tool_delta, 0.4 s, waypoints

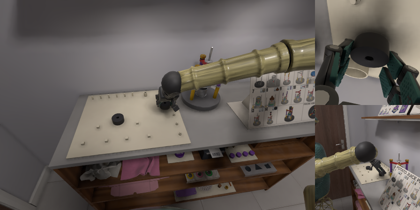R 38 474 571, -8 82 56, -99 0 -14, 56. Base. Head -3 41. Camera 525, 0 66 75, 100 0 0

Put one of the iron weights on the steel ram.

R441483412500500500488 B500500500
